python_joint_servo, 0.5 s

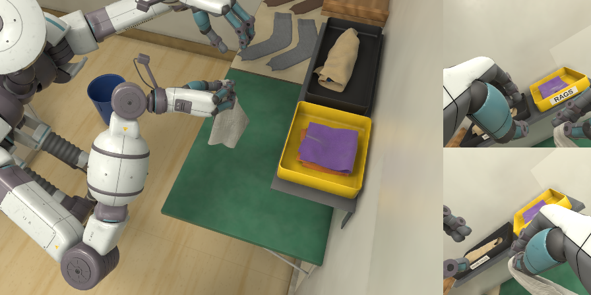R joints 103 21 -40 121 30 -81 115, 751 99 1216, 38 87 -32, 92 -39 5, 0, tips 20 51 153, 32 65 155, 6 64 154. L joints 133 45 -50 115 54 -93 54, 746 161 1305, 50 -7 -87, -87 2 -50, 41, tips 22 -27 153, 30 -88 154, 6 -89 155. Torso joints 289. Base. Camera 962 -535 1918, -19 53 -83, 95 32 -1
right.servo_j([1.800, 0.374, -0.700, 2.117, 0.527, -1.418, 2.016])
right.gripper.move(0.000)
right.move_thumb(0.020, 0.051, 0.153)
right.move_index(0.032, 0.065, 0.155)
right.move_middle(0.006, 0.064, 0.154)
left.servo_j([2.314, 0.794, -0.880, 2.002, 0.943, -1.626, 0.942])
left.gripper.move(0.041)
left.move_thumb(0.022, -0.027, 0.153)
left.move_index(0.030, -0.088, 0.154)
left.move_middle(0.006, -0.089, 0.155)
torso.move(0.289)
base.move(0.000, 0.000, 0.000)

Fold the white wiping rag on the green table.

right.servo_j([1.874, 0.399, -0.737, 2.094, 0.596, -1.445, 1.870])
right.move_thumb(0.024, 0.079, 0.142)
right.move_index(0.029, 0.046, 0.147)
right.move_middle(0.007, 0.057, 0.150)
left.servo_j([2.239, 0.847, -0.818, 1.989, 1.035, -1.512, 0.892])
left.move_thumb(0.021, -0.028, 0.153)
